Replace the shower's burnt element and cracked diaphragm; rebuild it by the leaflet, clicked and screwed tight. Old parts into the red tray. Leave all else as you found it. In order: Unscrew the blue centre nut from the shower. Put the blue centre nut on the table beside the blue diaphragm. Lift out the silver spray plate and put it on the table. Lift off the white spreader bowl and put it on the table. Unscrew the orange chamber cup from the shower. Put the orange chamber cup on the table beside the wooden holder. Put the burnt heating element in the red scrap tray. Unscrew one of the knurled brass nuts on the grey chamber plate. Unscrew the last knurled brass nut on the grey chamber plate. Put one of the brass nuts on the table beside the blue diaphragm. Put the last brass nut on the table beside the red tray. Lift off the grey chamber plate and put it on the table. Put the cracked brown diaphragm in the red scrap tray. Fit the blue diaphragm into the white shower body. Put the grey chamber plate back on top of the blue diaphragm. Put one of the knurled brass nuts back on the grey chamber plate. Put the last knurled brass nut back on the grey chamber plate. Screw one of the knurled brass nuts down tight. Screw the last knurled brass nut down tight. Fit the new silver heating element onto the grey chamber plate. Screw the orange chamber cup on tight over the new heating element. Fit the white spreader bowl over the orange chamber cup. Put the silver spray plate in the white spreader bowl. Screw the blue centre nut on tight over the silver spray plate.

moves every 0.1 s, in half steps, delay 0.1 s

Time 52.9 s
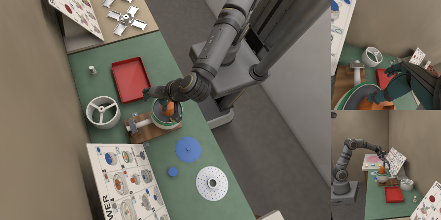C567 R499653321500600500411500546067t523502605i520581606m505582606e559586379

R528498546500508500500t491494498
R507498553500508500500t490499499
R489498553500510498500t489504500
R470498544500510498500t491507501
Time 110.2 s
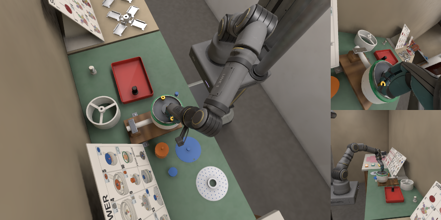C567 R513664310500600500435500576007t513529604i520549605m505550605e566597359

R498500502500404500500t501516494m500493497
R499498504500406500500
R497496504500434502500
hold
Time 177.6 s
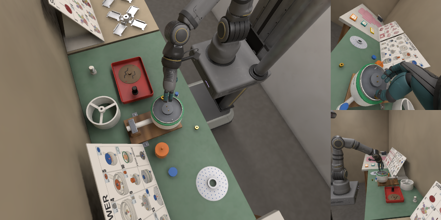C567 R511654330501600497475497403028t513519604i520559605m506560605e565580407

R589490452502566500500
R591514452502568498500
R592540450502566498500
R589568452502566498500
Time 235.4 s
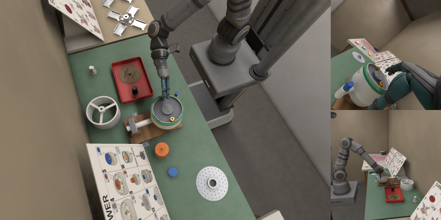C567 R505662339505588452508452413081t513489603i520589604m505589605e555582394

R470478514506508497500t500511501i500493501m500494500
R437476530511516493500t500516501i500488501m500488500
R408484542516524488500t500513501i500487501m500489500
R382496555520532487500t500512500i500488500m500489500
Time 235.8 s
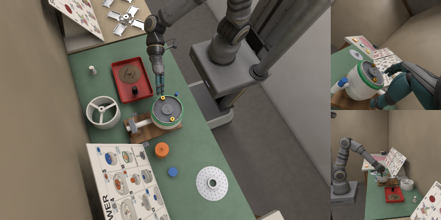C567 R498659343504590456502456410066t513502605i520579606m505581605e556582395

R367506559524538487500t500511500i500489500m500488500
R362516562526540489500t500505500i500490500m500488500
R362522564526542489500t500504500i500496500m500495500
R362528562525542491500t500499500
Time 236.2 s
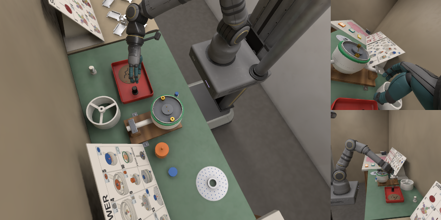C567 R475660354504595468478470407042t513512605i520566606m505567606e546586391

R362532562523542493500t500505499i500498499m500498499
R364536562523542495500t500501500i500498500m500497500e426564478
R366540563523542497500t500503500i500497500m500497500
R367544561524542499500t500509499i500494500m500495499
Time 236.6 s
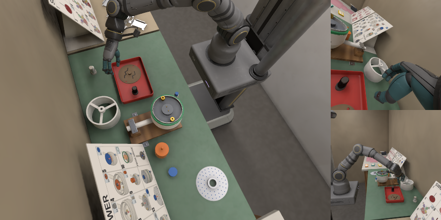C567 R451666366503598482453485413037t513515604i520564605m505565605e533596388

R369550557522540499500t499500500i500501500m500499500
R382554553520536501500t500498500i500502500m500501500
R401556545518532502500
R429552533512524504500
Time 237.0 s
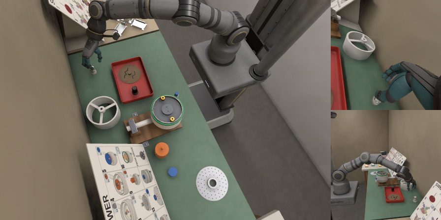C567 R428675376502600495434498425035t512516604i520564605m505563605e519612387

R455544520508516503500
R476530511
hold
hold
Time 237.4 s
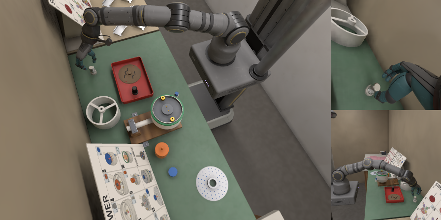C567 R420683380501600500428501431036t513515604i520564605m505564605e514623390

hold
R502514498
R502530498
R502542498
R500542500
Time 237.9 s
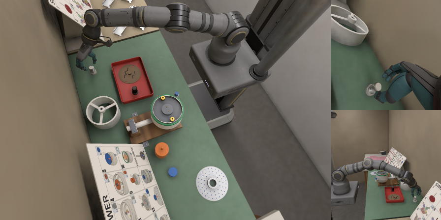C567 R421685380500600500427500431036t513515604i520564605m505564605e513623390

R500534502
R500524502500500502500
R502514502
R502506500
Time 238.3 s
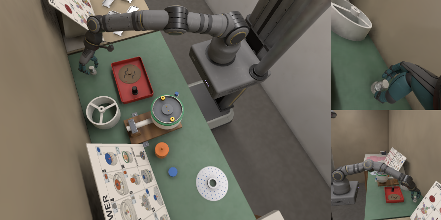C567 R420692380500600500427500431036t513515604i520564605m505564605e513626390

hold
hold
hold
Rt500505500i500495500m500495500
hold
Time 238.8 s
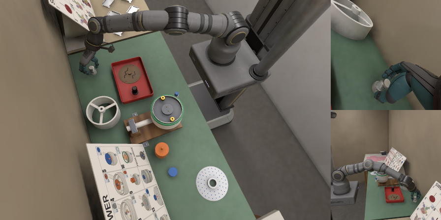C567 R421693380500600500427500431036t513515604i520564605m505564605e513626390

Rt500505500i500495500m500495500
Rt500504500i500495500m500495500
Rt500504500i500495500m500495500
Rt500504500i500495500m500495500
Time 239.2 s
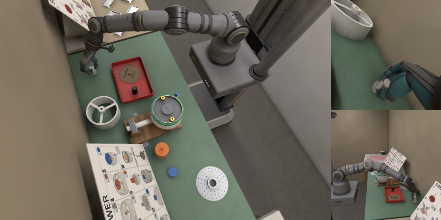C567 R421693380500600500427500431024t513521604i520557605m505557605e513626390

Rt500504500i500494500m500495500
Rt499500500i500498500m500499500
Rt501509497i499496498m500496498
Rt502519493i498492496m500492496
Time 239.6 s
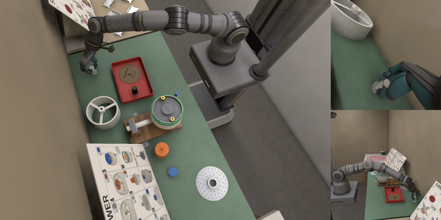C567 R421692380500600500427500431019t513522605i520554606m505554606e513626390

Rt503526490i498488496m499489495
Rt502524491
R500490500500498500500m500489495
R502474498500496500500
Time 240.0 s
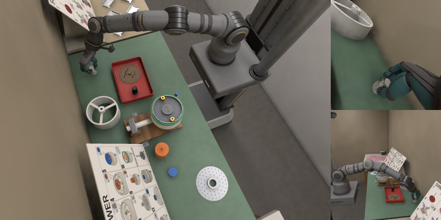C567 R421693380500600500427500431016t513525604i520553605m504554605e513626390

R515452490500484500500
R542436473500468500500e518456484
R571428455500450500500
R593426438500440500500
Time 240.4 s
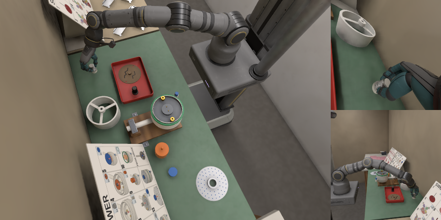C567 R425684377499600500437500423016t513525604i520553605m506554605e514622389

R606430430500432498500
R613434424500430498500
R617440425500430498500
R617444425500430498500
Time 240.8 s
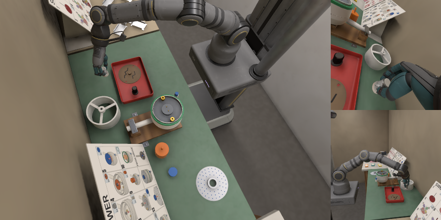C567 R443672364499600500473500404016t513525604i520553605m506554605e523608385

R619446423500430498500
R619448423500430498500e551460479
R622452422500430498500
R622454422501428496500
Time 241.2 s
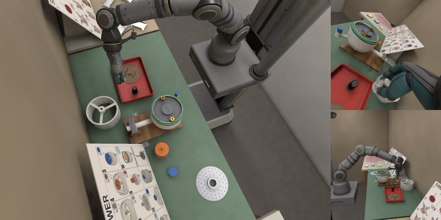C567 R465663351499600500515500401016t513525604i520553605m506554605e533599381

R620458419500428498500
R620460419500430498500
R622466422500430498500
R622470422500432498500
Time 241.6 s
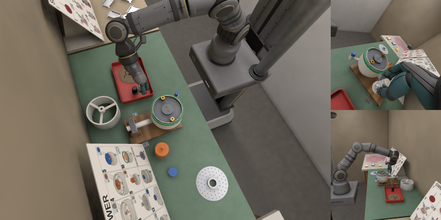C567 R486655336499600500555500417016t513525604i520553605m506554605e542593379

R611482428500436498500
R595496436500446498500e528500473
R568514457500460498500
R540528475500478500500
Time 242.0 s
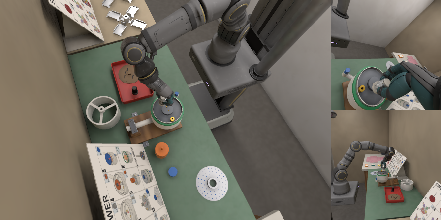C567 R504653325500600500580500440016t513525604i520553605m506554605e548591375

R515528492500490500500
hold
R500506502
hold
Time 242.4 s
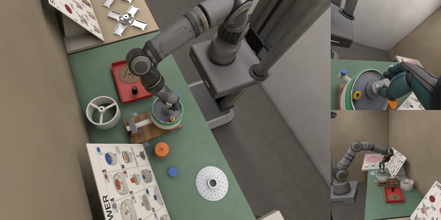C567 R509657321500600500586500449016t513525604i520553605m506554605e549592373

hold
hold
R498498502500500498500
R496500501
R496504501
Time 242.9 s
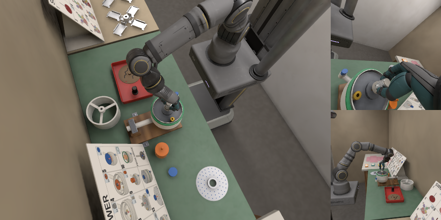C567 R509657321500600500586500449016t513525604i520553605m506554605e549592373

R498508502
R498510502
R500510500
R500508500
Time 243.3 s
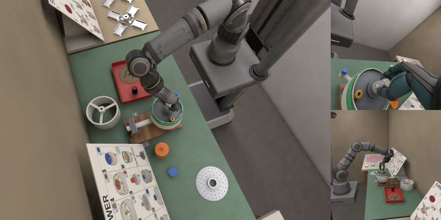C567 R509659321500600500586500449016t513525604i520553605m506554605e548593373

R500506500500500498500
R498500500500500500500
R498498502
R500500502500500500500
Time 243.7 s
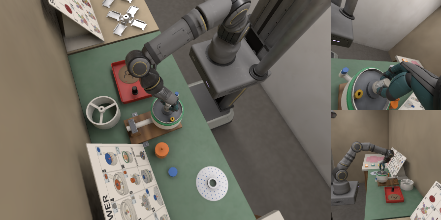C567 R508659321501600500586500449016t513525604i520553605m506554605e548593372

R500500502
hold
hold
R500500502500502500500
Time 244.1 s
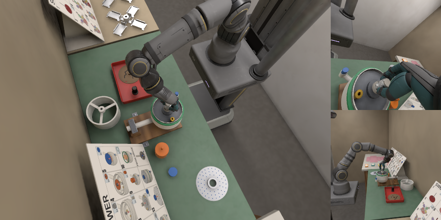C567 R509659321501600500586499449016t513525604i520553605m506554605e548593372

R500502502500508500500t503523491
R500504502500518500500
R498504502500528500500
R498504502500538500500
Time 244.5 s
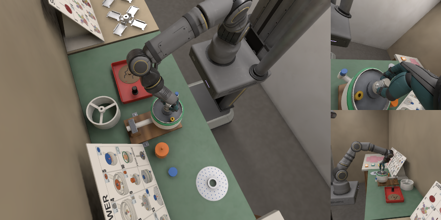C567 R509659322501600500582499443016t513525604i520553605m506554605e549592373

R498504502500544500500
R498504500500546500500
R498504500500546500500
R498504500500546500500
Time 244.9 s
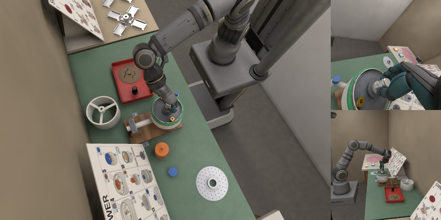C567 R509659322501600500565499424016t513525604i520553605m506554605e552589377

R500504502500546500500
R500504502500546500500
R500506502500546500500
R498506502500546500500
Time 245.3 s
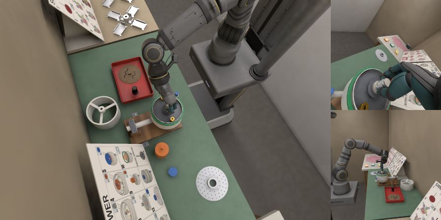C567 R509659322501600499544499410016t513525604i520553605m506554605e556585382

R498504502500546500500
R498504502500546500500
R498506502500546500500
R498506502502546500500
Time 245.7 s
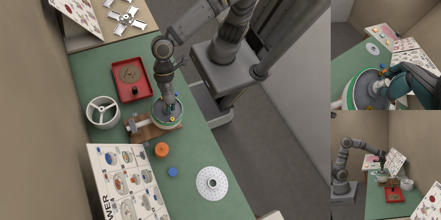C567 R509659322501600499514499401016t513525604i520553605m506554605e561582387

R498504502502546498500
R500506502500544498500
R500506500500544500500
R500506500500546500500
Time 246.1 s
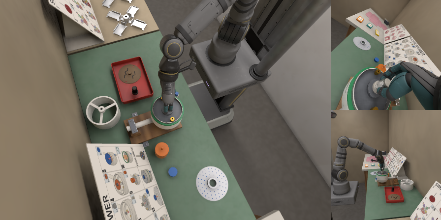C567 R509659322501600499490499401016t513525604i520553605m506554605e564581392

R500504500502546500500t505523491i498488495m498488495
R498504502500546500500
R498506502500546500500
R498506502500546500500
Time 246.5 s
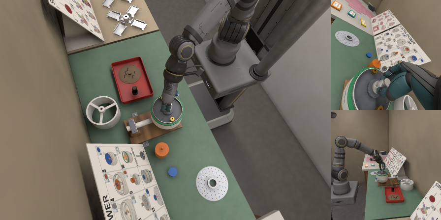C567 R509659322501600499459499409016t514525604i521553605m504553604e567580396

R500506500500546500500t503523491m501490496
R500504500500546500500
R500506498500546500500
R500506498502546500500
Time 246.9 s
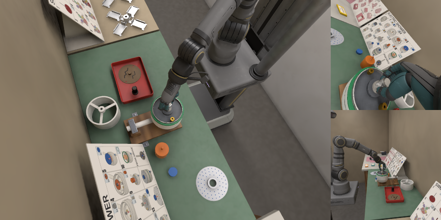C567 R509659322500600499435499424016t514525604i521553605m505553605e569579398

R500506500502546500500
R500506500500544500500
R498506500500546500500
R498506500500546500500
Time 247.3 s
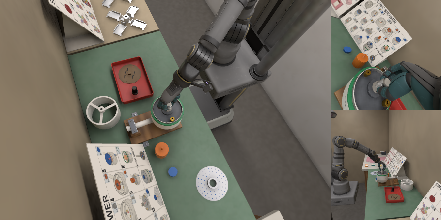C567 R509659322500600499417499444016t514525604i521553605m505553605e569579398

R498506500502546500500
R498506502500546500500
R498506502500546500500
R498506500500546500500t502522492
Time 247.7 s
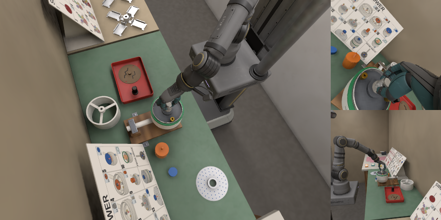C567 R509659322500600499405499470016t514525604i521553605m505553605e569580395

R498506500502546498500
R498506500502546498500
R498504500500546500500
R498504500500546500500
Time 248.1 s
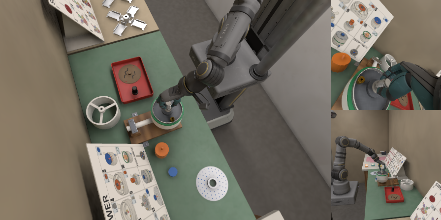C567 R509659322500600499400500498016t513525604i521553605m505553605e569581389

R498506500500546500500
R498504500500546500500
R500502500500546500500
R500502502500546500500
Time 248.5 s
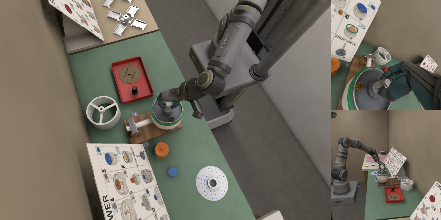C567 R509660321500600499403500526016t511525604i521553605m505554605e568582383

R500504502502544500500t507523492m499488495
R498498502500488500500
Rt510523491
R499498504
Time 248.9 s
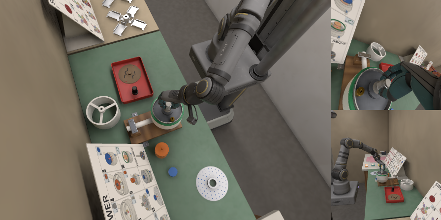C567 R509660321500600499407500536015t509525604i521552604m505554605e567584378

hold
hold
R500502502500490500500
R500506502500478500500t509523491
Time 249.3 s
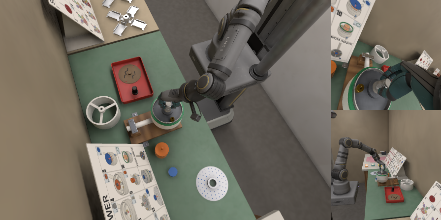C567 R509660321500600499405500531015t510525604i521552604m504554605e568583381

R500508502500470500500
R498512502500470500500
R498512502500474500500
R498514502500476498500
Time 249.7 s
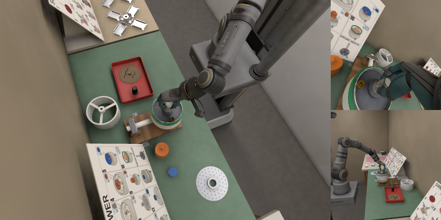C567 R509661321499600499401499514015t514525604i521553605m504553605e568582384

R498514500500478498500
R500516500500480498500
R500518500500484500500t503523491i497486495
R500518500500488500500
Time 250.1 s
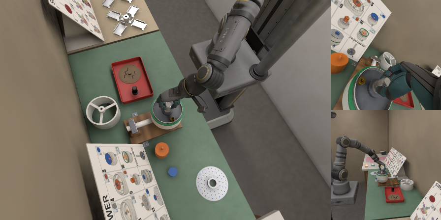C567 R509661321500600499400500502015t516525604i521554605m504553604e568581387

Rt499523491i497488496m501490496
hold
hold
R498508498t499512496i499493498m500495498
R498502498t501500500i501500500m499500500
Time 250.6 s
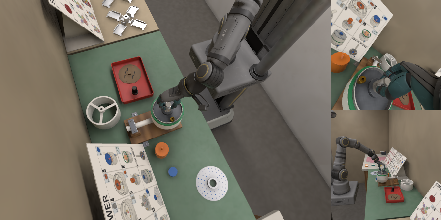C567 R509661322499600498400499497016t516525604i520554605m504553604e568581388

R498500498t500499500m500501500
R498500500500498498500t500499500i500501500m500502500
Rt500498500i500502500m500502500
R500496500t500498500i500503500m500502500
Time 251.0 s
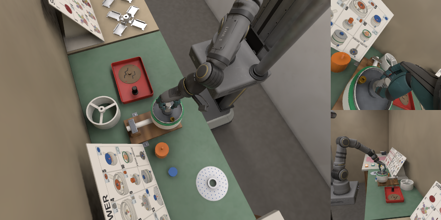C567 R509661321500600499400500496020t516523604i521556605m504555604e568581389

R498482502t499491500i500509500m500509500
R498462500t498486500i499514500m501515500
R497442494500490500500t497482500i499517500m501518500
R496434483500474500500t498483500i499516500m501516500
